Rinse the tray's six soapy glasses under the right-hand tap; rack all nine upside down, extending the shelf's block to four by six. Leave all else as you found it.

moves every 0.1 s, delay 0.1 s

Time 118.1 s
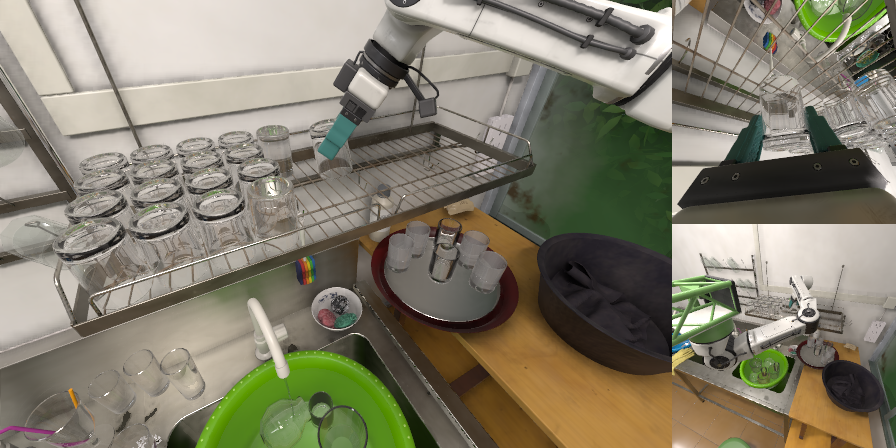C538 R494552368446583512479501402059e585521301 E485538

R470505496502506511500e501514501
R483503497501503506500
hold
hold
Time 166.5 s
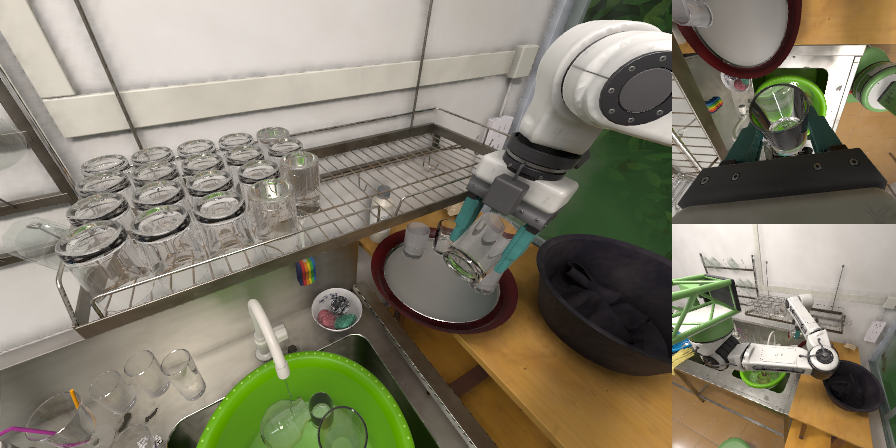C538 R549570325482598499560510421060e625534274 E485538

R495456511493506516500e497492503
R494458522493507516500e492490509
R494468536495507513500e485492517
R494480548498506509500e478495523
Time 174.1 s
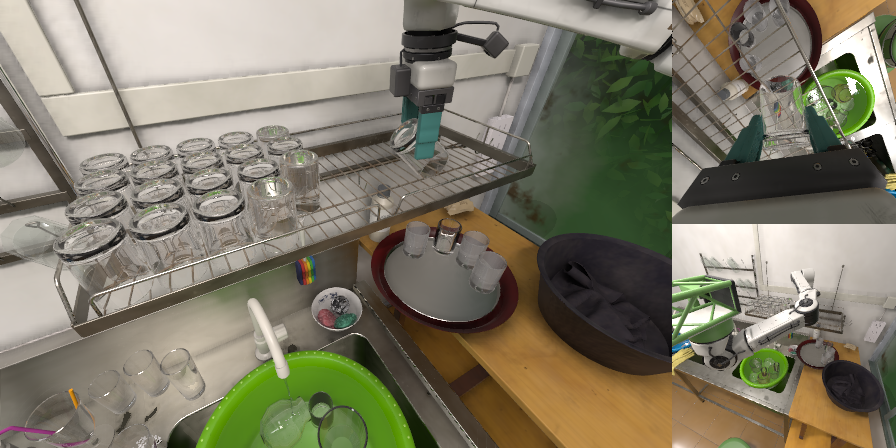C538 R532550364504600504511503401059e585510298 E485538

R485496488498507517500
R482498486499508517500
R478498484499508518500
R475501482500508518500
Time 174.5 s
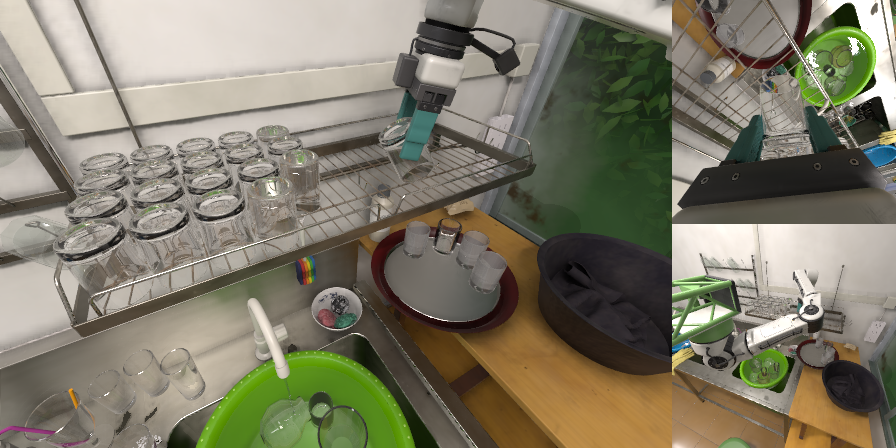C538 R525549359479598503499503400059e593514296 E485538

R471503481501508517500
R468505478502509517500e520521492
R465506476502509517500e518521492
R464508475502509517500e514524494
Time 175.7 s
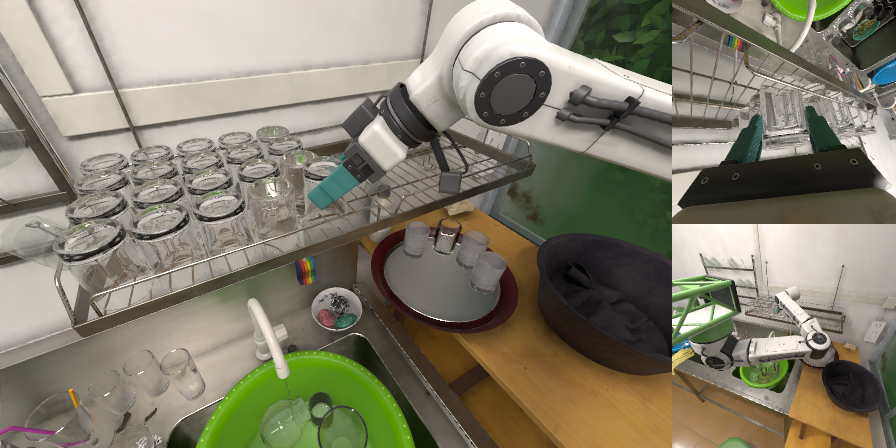C538 R495554338435573520470500404059e607535290 E485538

hold
R497503498
R494507497
R493507497
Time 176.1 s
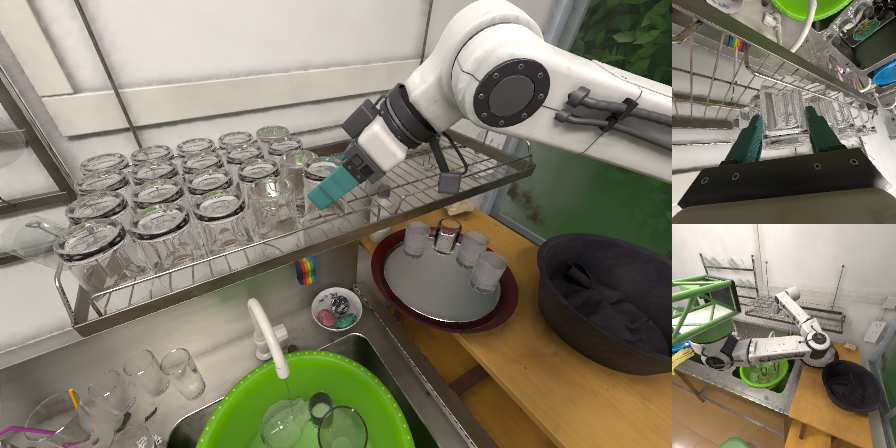C538 R494555338435573520470500404059e607535291 E485538

R495505499500500500510
R498502500500500500507
hold
hold
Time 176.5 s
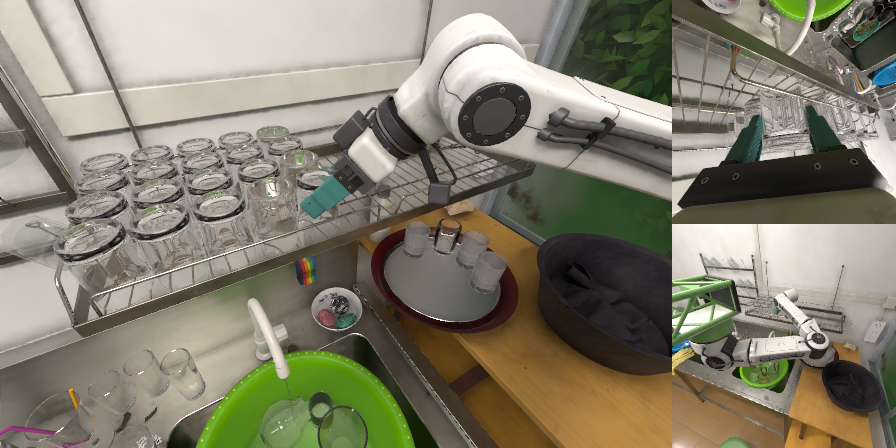C538 R492558338435573520470500404059e606537291 E485538

hold
R500500499
hold
hold
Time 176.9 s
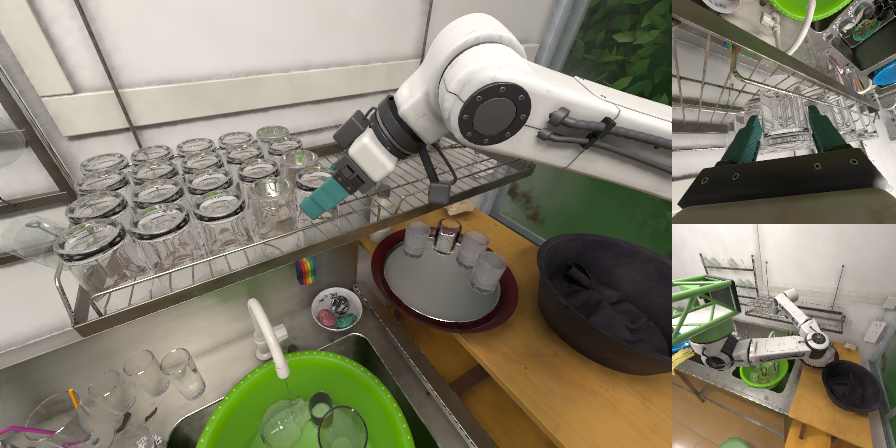C538 R492558338435573520470500404066e606537291 E485538

hold
hold
R508488498
R517477495500499500510
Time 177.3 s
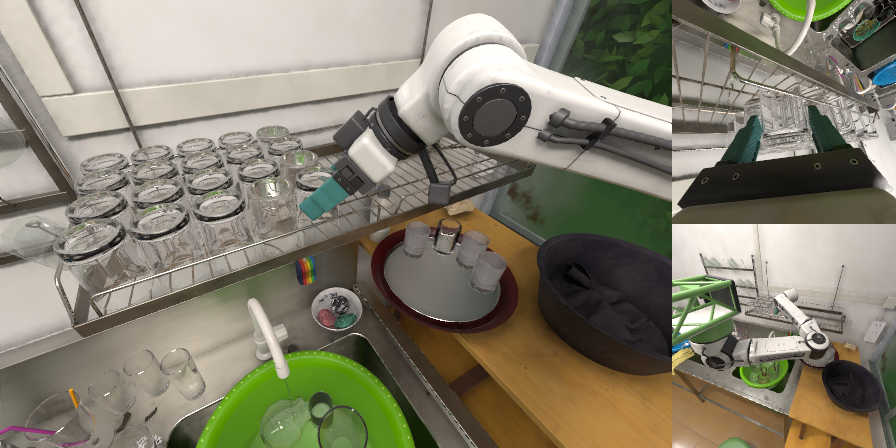C538 R492558338435573520470500404066e606537291 E485538

R526473491500497497500
R531478488500494494500e516481487
R536487487500490491500e516481486
R538495486500486489500e514485487
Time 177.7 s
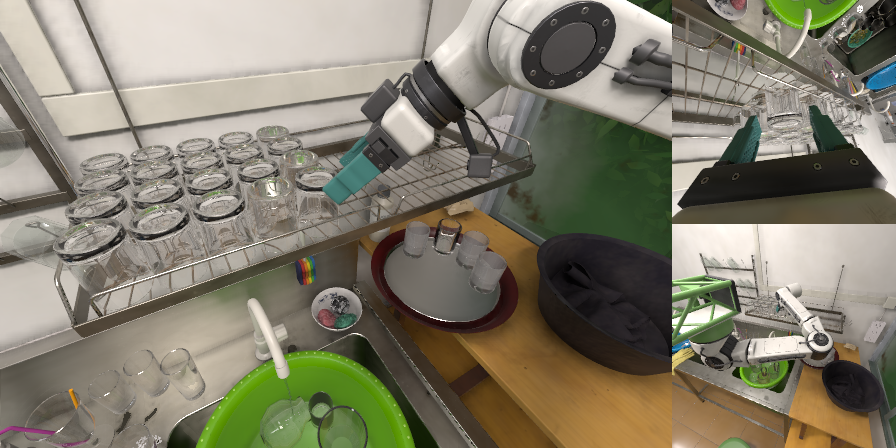C538 R502548334437576518475501403073e612531287 E485538

R538499486499485487500
R539501486499485486500
R540501486500485486500
R539502487500485486500e508487490
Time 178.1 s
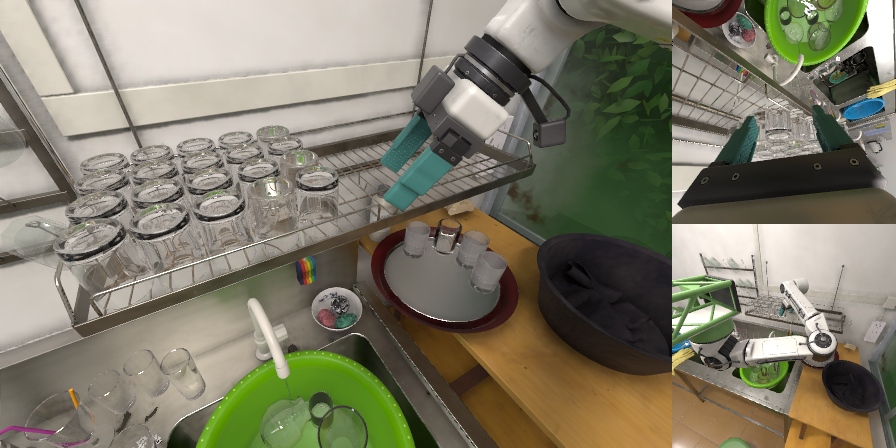C538 R518547329449586506495504400076e617525282 E485538

R538505489501485486500e507489491
R537509491501486486500e506491492
R535514493502487485500e506493492
R533517496504487485500
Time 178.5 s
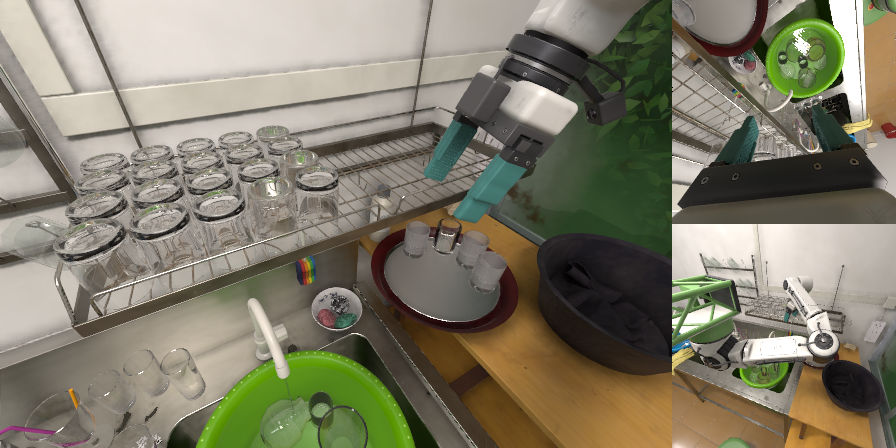C538 R534549324467594498517504402076e620521278 E485538

R531521499505488485500
R530525502506489485500
R527530505508490484500
R525533507509490484500e506506495
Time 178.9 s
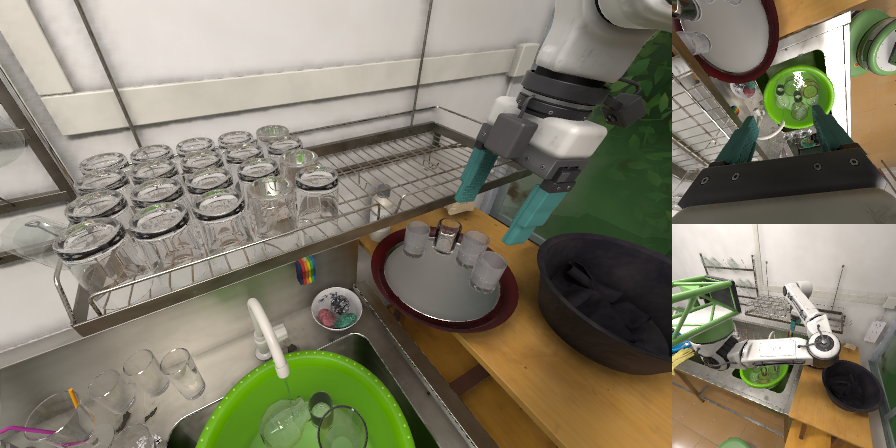C538 R548558323488599500535505407076e623521275 E485538

R524535508509490485500e505505495
R523535508509490485500
R522536508509491485500
R522535509510491485500
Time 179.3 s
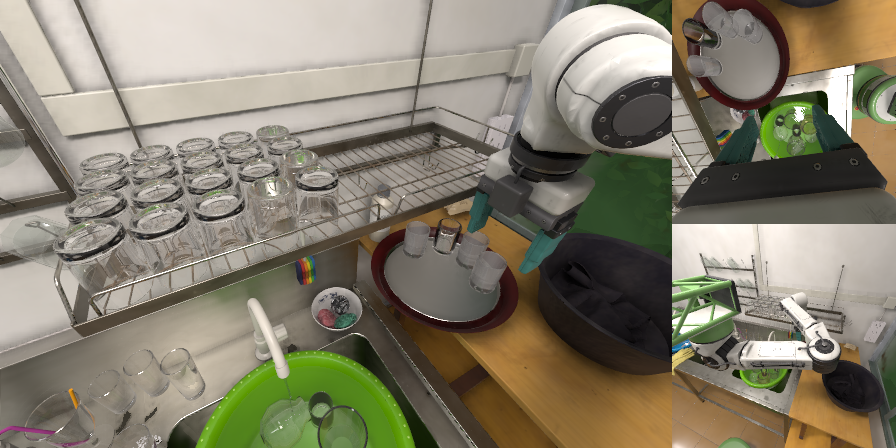C538 R558573327510599513550507414076e625524273 E485538

R522535510510491486500
R522535510510490486500
R522534510510490485500
R521533510510490485500
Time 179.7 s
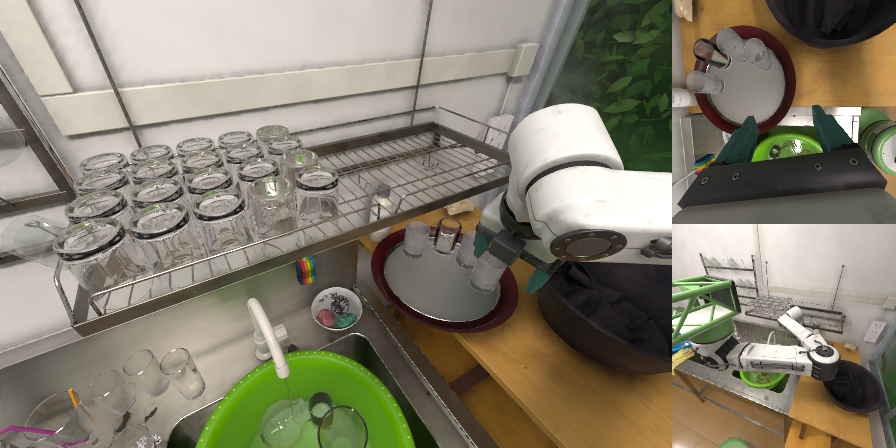C538 R568588331527592529563506422076e627530272 E485538

R519532512510490486500
R518532514511490488500e501512498
R515531517512489489500
R513529519512488489500
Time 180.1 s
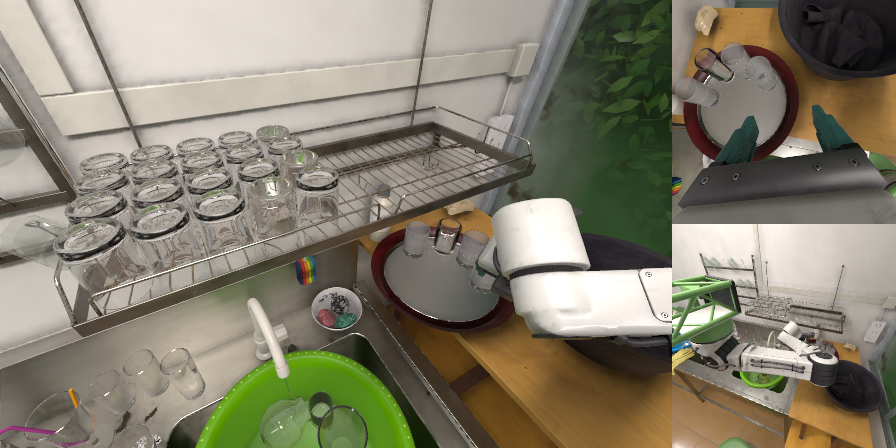C538 R576602336539580546574503433076e628536271 E485538

R511527521512487490500
R510526523513486492500
R508525523513486493500
R506524523512486493500e502526492
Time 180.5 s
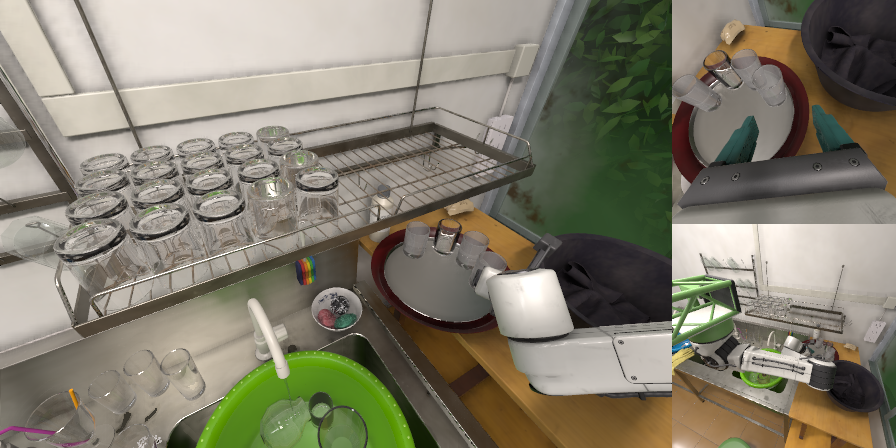C538 R581614345539564566586501448076e628544270 E485538

R505520520510488494500e503533487
R504515515508491496500e503532485
R502507509505495498500e502520489
Re500508496
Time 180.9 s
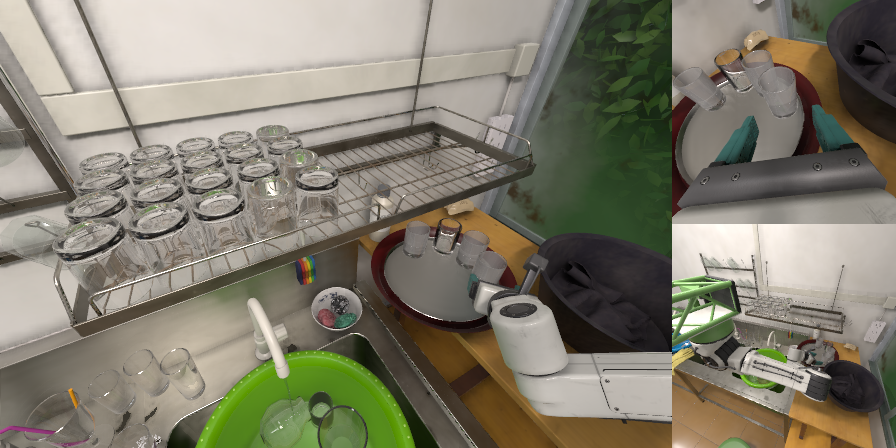C538 R583623353531550580593500464076e629555266 E485538

hold
hold
hold
R504501511e499507498
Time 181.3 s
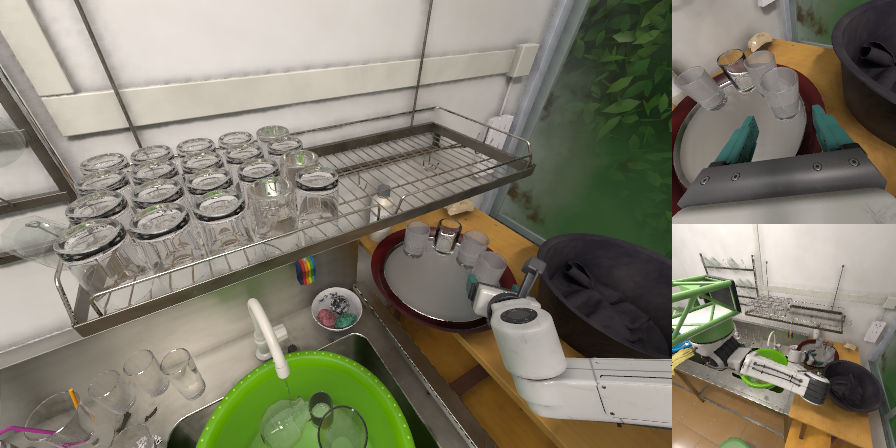C538 R583624353530549582594500465076e629558265 E485538

R507504521e496516498
R509508526
R509509525
R508509521
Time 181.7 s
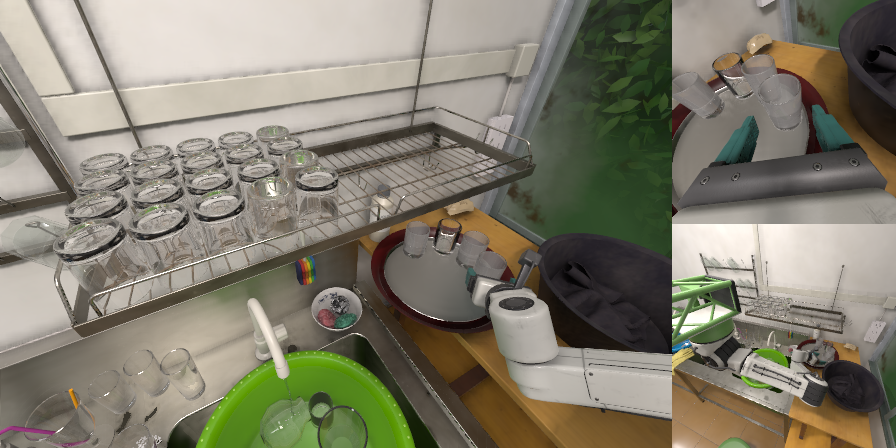C538 R586626361530549582594500465076e627562265 E485538

R506508515
R504507513
R504507512
R503504507
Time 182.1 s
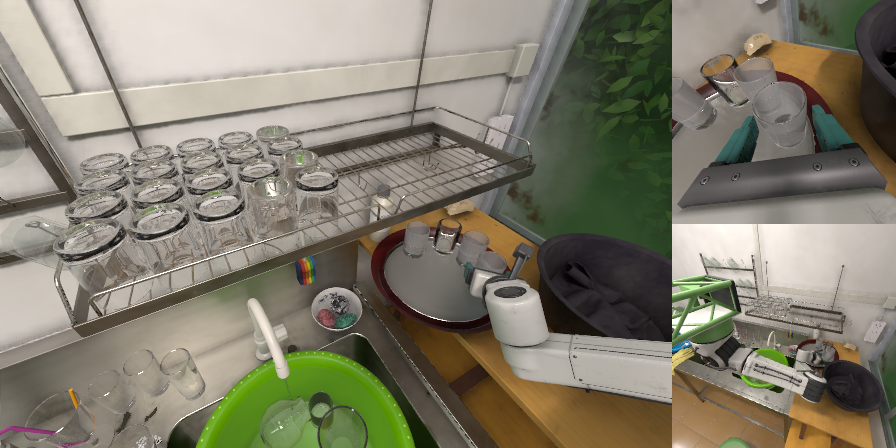C538 R588629368530549582594500465076e625563268 E485538

R501501502
hold
R500500499500500500460
R500500499500500500460
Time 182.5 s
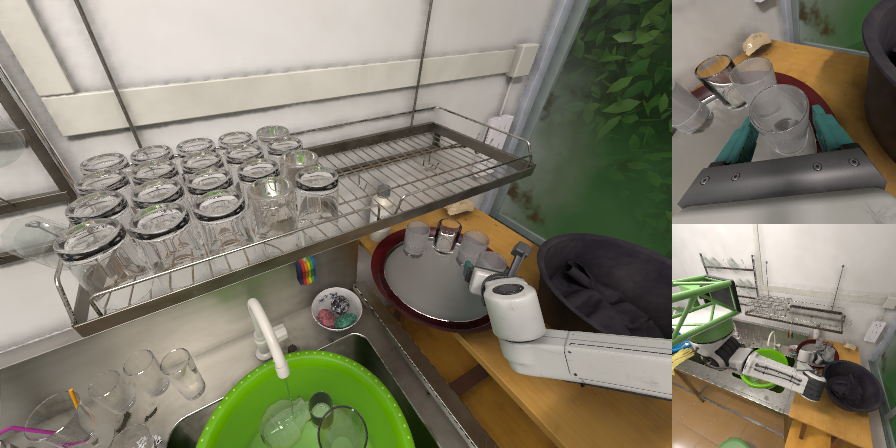C538 R589630370530549582594500465076e624564268 E485538

R500500500500500500460
R500500500500500500460
R500499500500500500460
R500499500500500500490
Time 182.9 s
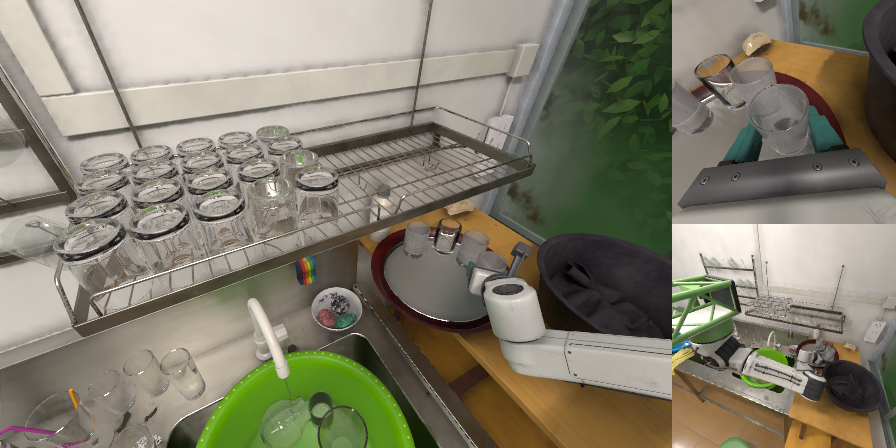C538 R589631370530549582594500465061e624564268 E485538

R500499500501500500490
R500499500501500500490
R500500499500500500490
hold
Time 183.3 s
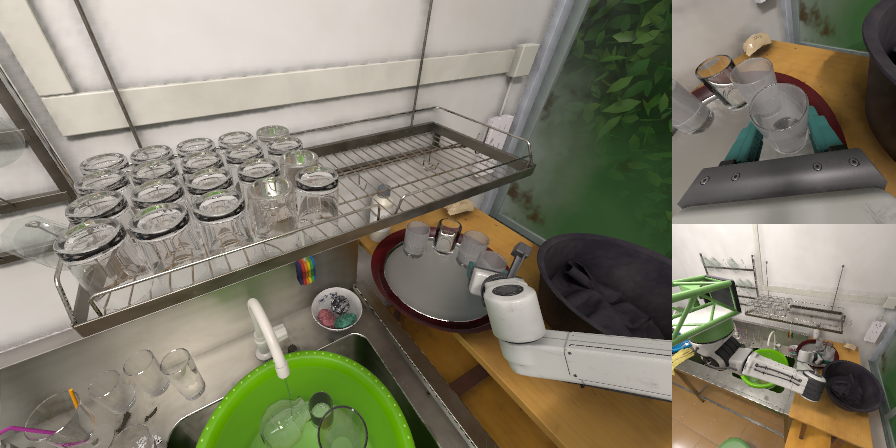C538 R589630370530548582594500465060e624564268 E485538

hold
hold
hold
hold
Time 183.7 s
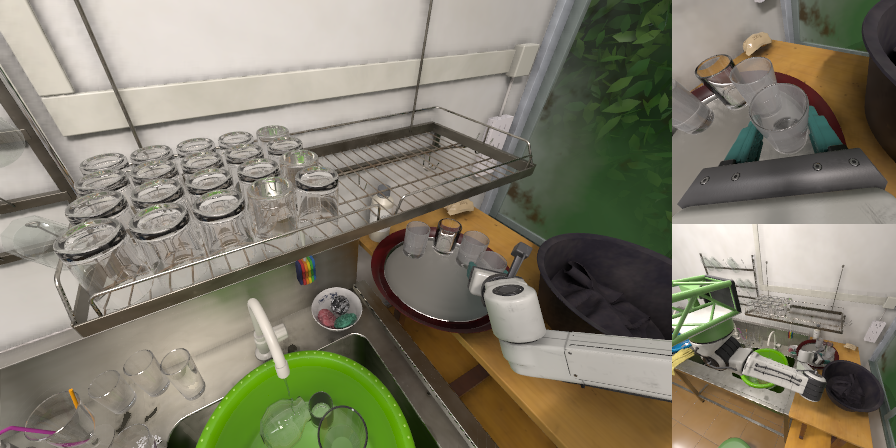C538 R589631370530549582594500465060e624564268 E485538

hold
hold
hold
R498486495
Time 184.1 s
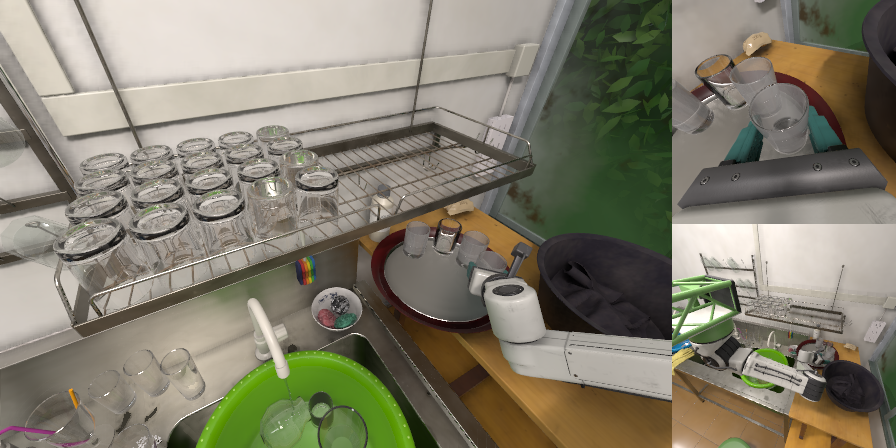C538 R589631370530549582594500465060e624564268 E485538

R495473488
R490472474
R485481460
R479489452
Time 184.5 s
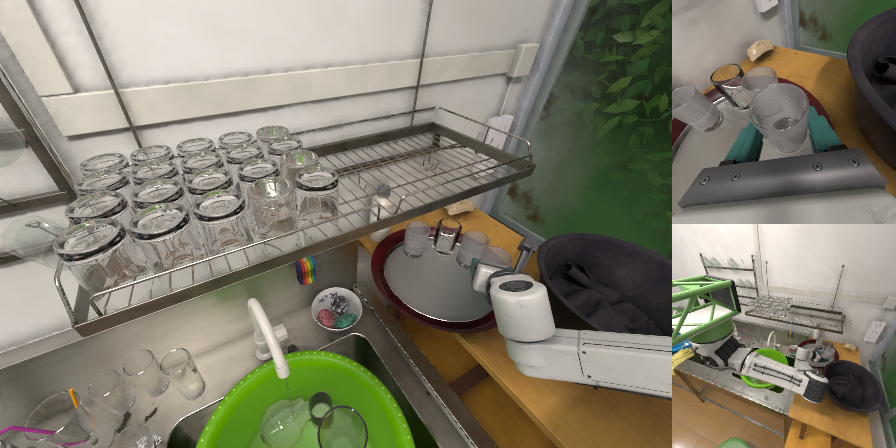C538 R587623364530549582594500465060e627559266 E485538

R474493452500498499500
R466497458500496500500
R458498465500495500500
R450499473501493500500
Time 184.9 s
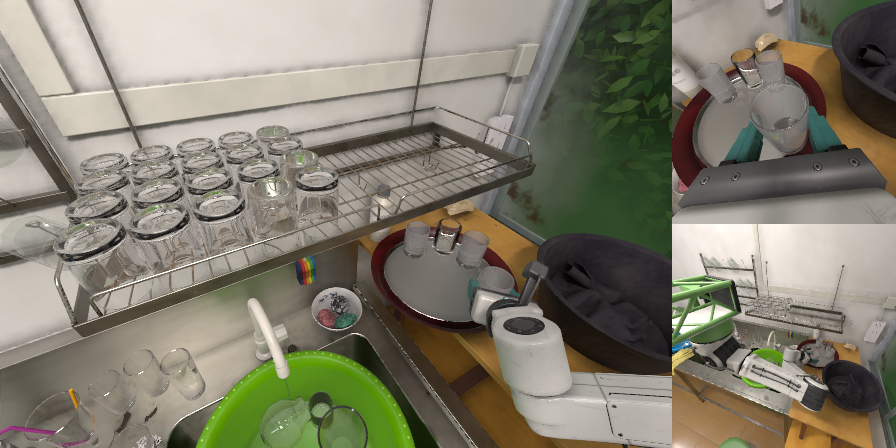C538 R576619345528549583595500468060e630561261 E485538

R445500480501492500500
R444501484500491500500
R444502485500491500500
R445505483500490500500
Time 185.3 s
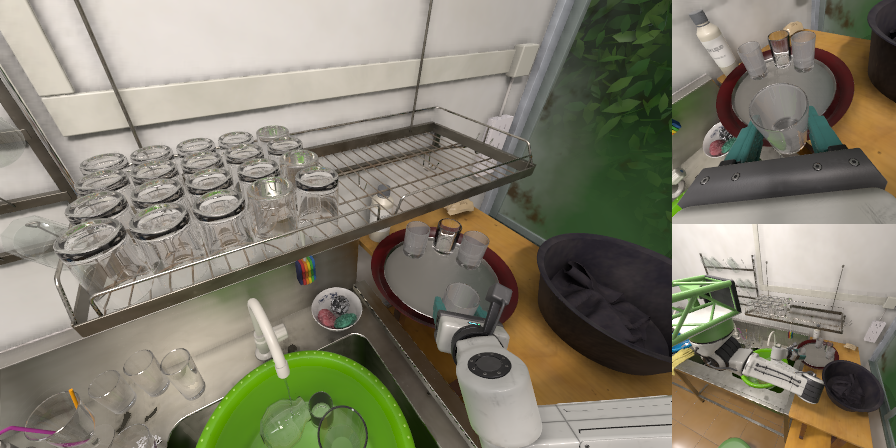C538 R554619336519548585598500479060e622568268 E485538

R446510482500491500500
R448515481500491500500
R451522480500491500500
R455527480500492500500
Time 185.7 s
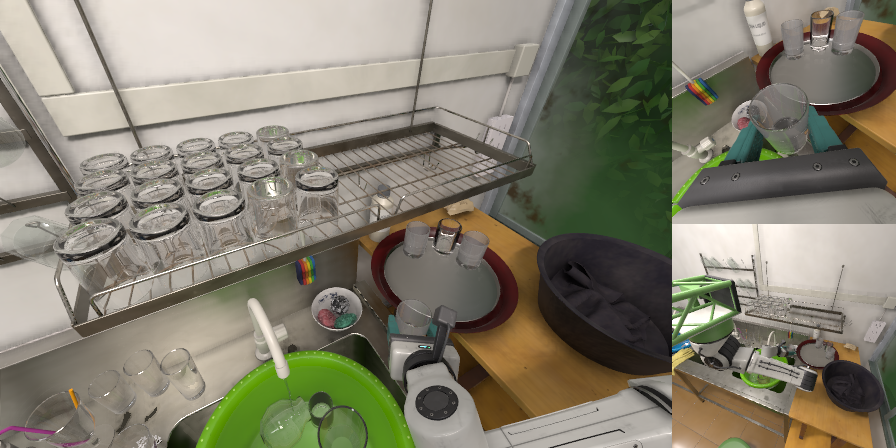C538 R531624328507549587600500492060e609577276 E485538

R458531479500492500500
R459534478500492500500
R461535478500493500500
R461535478500493500500
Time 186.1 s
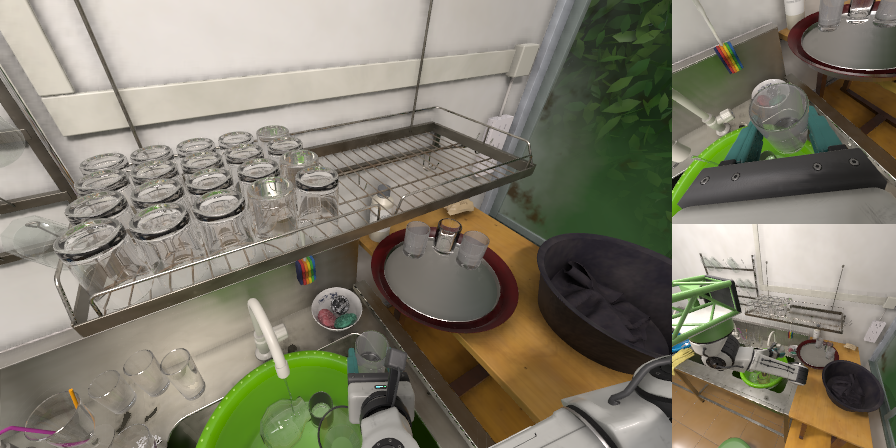C538 R513636320497548588600500504060e595587279 E485538

R460534479500493501500
R458533484500493501500
R456531490499493500500
R454525502499495500500
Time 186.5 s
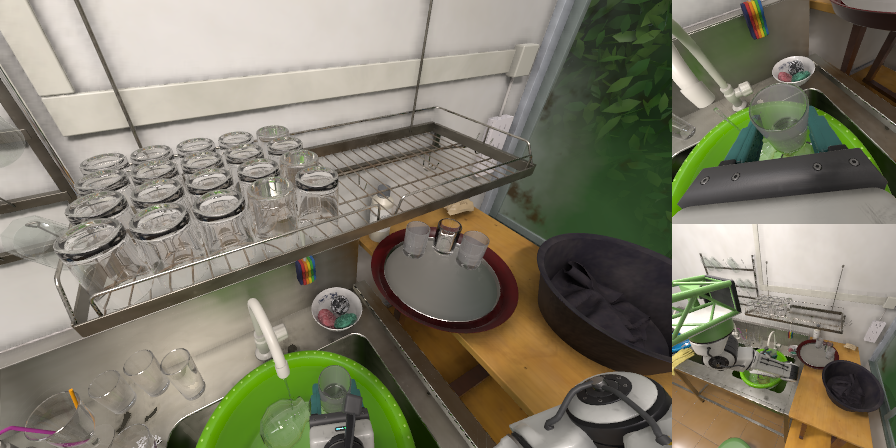C538 R496651311488548587599500513060e580597278 E485538

R454518512500497500500
R461510518
R471504517
R484501512
